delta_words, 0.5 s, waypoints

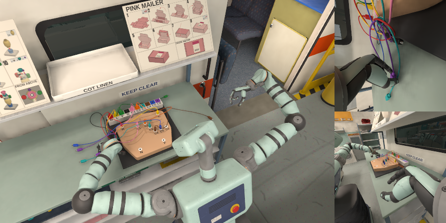R 360 897 811, -28 64 -71, -93 0 36, 16, tips 13 19 104, 13 59 105, 5 37 62. L -397 1084 613, -49 85 -22, 40 0 -92, 7, tips 13 -26 105, 13 -54 105, 5 -37 62. Base. Camera 1096, -1 76 65, 100 2 0

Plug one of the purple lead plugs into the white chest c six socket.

R right 0 tipaway 0 open 1t500500500i500501500m500500500 L right 0 close 7t501487497i502513498m500500499 B500500500
